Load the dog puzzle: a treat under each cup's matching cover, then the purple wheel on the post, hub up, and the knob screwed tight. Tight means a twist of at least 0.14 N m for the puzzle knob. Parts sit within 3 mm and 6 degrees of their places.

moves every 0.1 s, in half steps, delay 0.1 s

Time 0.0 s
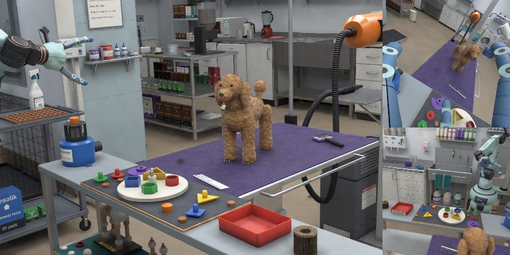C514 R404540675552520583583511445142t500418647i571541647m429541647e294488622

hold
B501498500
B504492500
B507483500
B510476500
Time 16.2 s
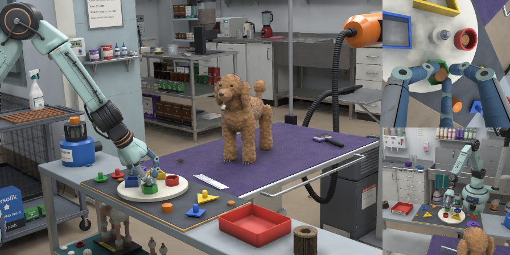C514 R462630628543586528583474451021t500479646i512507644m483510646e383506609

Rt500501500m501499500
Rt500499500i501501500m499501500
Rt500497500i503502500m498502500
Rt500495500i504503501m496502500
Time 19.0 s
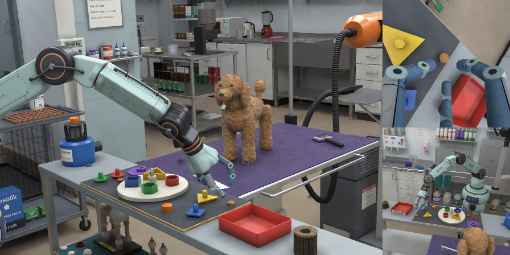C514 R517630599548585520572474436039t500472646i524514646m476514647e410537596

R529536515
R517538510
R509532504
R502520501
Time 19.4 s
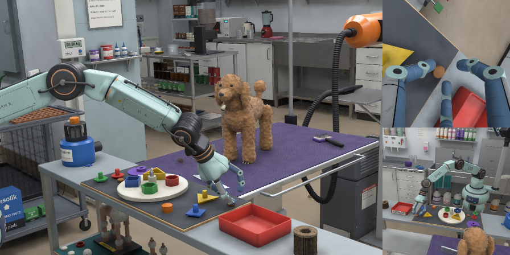C514 R523638603548585520572474436039t500472646i524514646m476514647e414548597

hold
hold
Rt500499501
Rt500503501i497498500m504497500
Rt500504500
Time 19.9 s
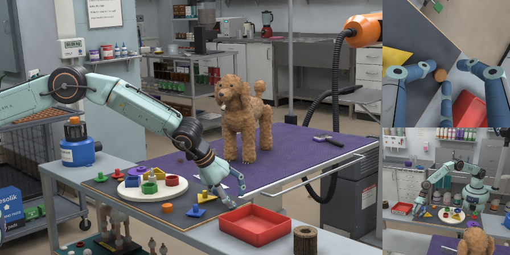C514 R523640603548585520572474436039t500473646i524514646m476514647e415549597

R502502499t500505500i497498500m504497500
Rt500505500i497498500m504498500
Ri497498500
Rt500501500i500500501m501500500
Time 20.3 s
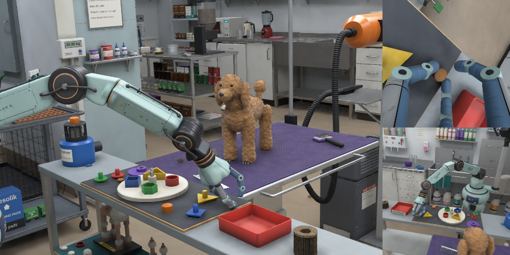C514 R524640603548585520572474436029t500479647i520512646m481511647e415549597

Rt500503498i497498498m505497497
Rt500504498i495497498m506495497
R500494500t500505498i494497498m506495497
R500470500t500503499i498499500m503496499
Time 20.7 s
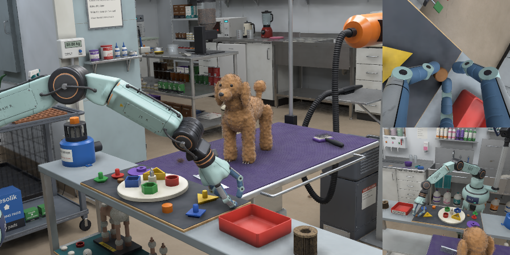C514 R524640603548585520572474436024t500479646i516509645m483511646e415549597

R499444502i501500500
R493422506500498500500m502496499
R482418517499496502500
R459436540499488502500
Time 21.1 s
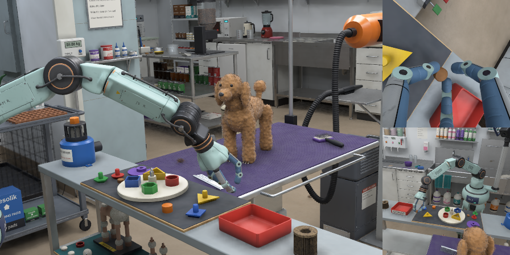C514 R522627604548585520573474437024t500480646i516509645m482511646e412543597

R436460563499482502500
R421482577499478502500
R415494583501476502500
R413500584501476502500
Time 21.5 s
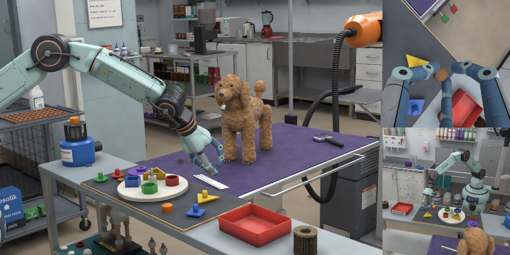C514 R508620618544586526581474448024t500479646i516509645m482511646e404528602

R416500581501478502500t500504499i499500500m503495498
R415500583501476502500t500503499
R413500584501476502500t500504499
R415500583500476500500i499499500m504495498
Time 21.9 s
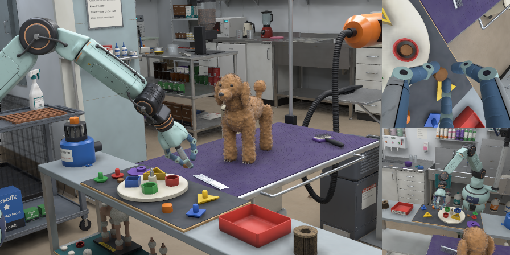C514 R489619636539586533589474462023t500479646i515509645m482511646e395517609

R415502583502476499500t500505498i498499499
R418504578502478501500
R424508572502480501500t500504498i499500500
R443518557502486499500m505494497
